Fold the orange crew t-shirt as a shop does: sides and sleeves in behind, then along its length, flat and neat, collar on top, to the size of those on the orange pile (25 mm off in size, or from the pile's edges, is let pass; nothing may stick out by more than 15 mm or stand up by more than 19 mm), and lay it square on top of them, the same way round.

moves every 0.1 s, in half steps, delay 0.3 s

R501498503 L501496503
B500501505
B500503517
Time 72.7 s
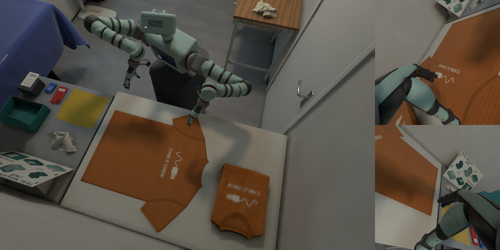C566 R420777439500600500439500420081t513490603i518589604m503590605e371719496 L512777379500600500561500580080t513510603i518411604m503411605e585768426

R501496503 L501498503 B499506533
B499509548
B498510559
B498511564
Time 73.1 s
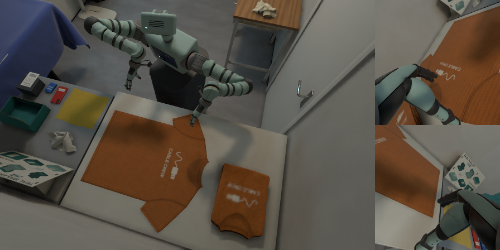C566 R423777437500600500442500418081t513490603i518589604m503590605e372719492 L517777380500600500558500582080t513510603i518411604m503411605e587768428

B498512565
B498511561
B499509552
B499507539
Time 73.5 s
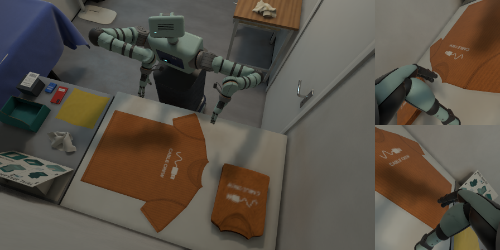C566 R444777425500600500458500409081t513490603i518589604m503590605e382718472 L547777386500600500542500591080t513510603i518411604m503411605e605769445

B499504523
hold
hold
hold
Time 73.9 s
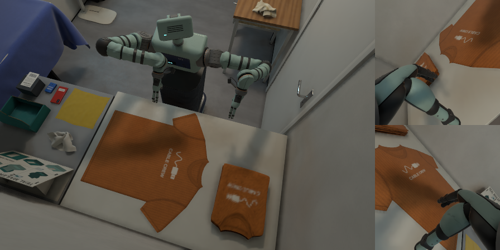C566 R460777419500600500471500404081t513490603i518589604m503590605e394719454 L567778394500600500529500596080t513510603i518411604m503411605e619768463

hold
hold
hold
hold
